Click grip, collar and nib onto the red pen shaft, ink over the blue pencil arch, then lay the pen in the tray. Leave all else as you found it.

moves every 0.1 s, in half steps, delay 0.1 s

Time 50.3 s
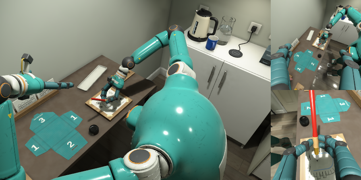C544 R469724458452571448426500567010t500486645i512512646m488513646e559651519 L432621386518558579597503476126t500575645i512426647m488426647e433650301

R529518510
R516520506
R505518502
R500512500
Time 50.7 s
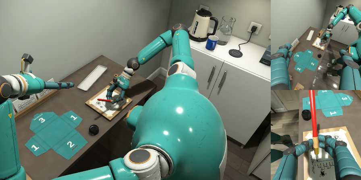C544 R476728461453571448426501567010t500486645i512512646m488513646e564650518 L432621386518558579597503477126t500575645i512426647m488426647e433650301

R500506500
hold
R500502500
hold
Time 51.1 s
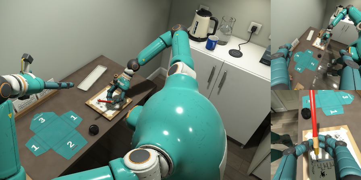C544 R476729461453571448426500567010t500486645i512512646m488513646e563650518 L432621386518558579597503477126t500575645i512426647m488426647e433650301

hold
hold
R496500502
R493500504
